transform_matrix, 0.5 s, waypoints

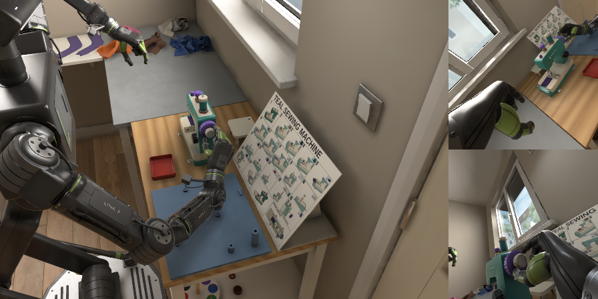R 499 74 170, 0 100 0, 65 0 76, 23, tips 15 21 125, 15 73 126, 6 43 74, -10 40 66, -22 39 59. L 330 494 256, 16 -7 -99, -89 42 -17, 29, tips 15 -16 124, 15 -77 125, 6 -43 74, -10 -40 66, -21 -39 60. Base. Camera 259 -878 930, 22 73 -64, 95 -30 -1
right matrix: -0.764 0.646 -0.001 0.499 -0.001 0.000 1.000 0.074 0.646 0.764 0.000 0.170; gripper: 0.023; thumb: 0.015 0.021 0.125; index: 0.015 0.073 0.126; middle: 0.006 0.043 0.074; ring: -0.010 0.040 0.066; little: -0.022 0.039 0.059
left matrix: -0.422 -0.893 0.157 0.330 -0.907 0.416 -0.071 0.494 -0.002 -0.172 -0.985 0.256; gripper: 0.029; thumb: 0.015 -0.016 0.124; index: 0.015 -0.077 0.125; middle: 0.006 -0.043 0.074; ring: -0.010 -0.040 0.066; little: -0.021 -0.039 0.060
base: 0.000 0.000 0.000

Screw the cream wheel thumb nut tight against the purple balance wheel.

right matrix: -0.761 0.649 -0.001 0.499 -0.002 0.000 1.000 0.075 0.649 0.761 0.001 0.170; gripper: 0.000; thumb: 0.016 0.040 0.120; index: 0.017 0.052 0.121; middle: 0.006 0.043 0.071; ring: -0.010 0.040 0.063; little: -0.021 0.039 0.056
left matrix: -0.422 -0.893 0.158 0.330 -0.907 0.416 -0.071 0.494 -0.002 -0.173 -0.985 0.256; thumb: 0.016 -0.016 0.124
